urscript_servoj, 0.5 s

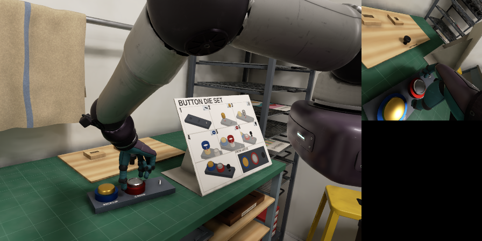R joints -44 88 -60 90 44 49 85, 513 -86 50, -1 0 -100, -25 -97 0, 71, tips 15 4 124, 24 89 126, 7 91 125, -10 40 64, -21 39 58. Torso joints 862. Base. Camera 267 502 369, 21 -95 -22, -97 -23 7
servoj([-0.7643, 1.5319, -1.0515, 1.5741, 0.7611, 0.8505, 1.4898])
rq_move(68)
set_thumb([0.015, 0.004, 0.124])
set_index([0.024, 0.089, 0.126])
set_middle([0.007, 0.091, 0.125])
set_ring([-0.010, 0.040, 0.064])
set_little([-0.021, 0.039, 0.058])
set_torso([0.862])
set_base([0.000, 0.000, 0.0000])

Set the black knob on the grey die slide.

servoj([-0.5458, 1.4947, -1.1774, 1.3761, 0.7162, 1.1351, 1.6022])
rq_move(99)
set_thumb([0.015, 0.015, 0.124])
set_index([0.024, 0.084, 0.126])
set_middle([0.006, 0.084, 0.125])
set_ring([-0.010, 0.040, 0.065])
